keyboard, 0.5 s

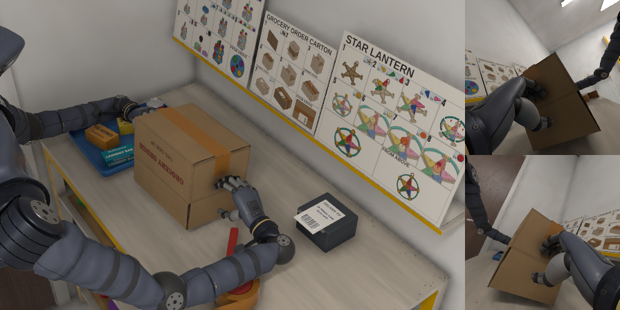R -28 1048 1138, -63 44 64, -10 -86 49, 48, tips 15 13 124, 21 75 125, 4 78 125, -13 80 122, -28 83 109. L -223 1047 1390, 46 44 -78, -45 87 22, 48, tips 15 -13 124, 21 -76 125, 4 -78 125, -12 -81 122, -28 -83 109. Base. Camera 1993, 0 62 78, 100 0 0

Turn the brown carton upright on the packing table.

R> a7 r37 s4 k18 j24 z8 index 1 4 0 middle -1 2 0 L> a4 r38 s4 k19 j25 z8 index 0 -4 -1 middle 0 -2 0
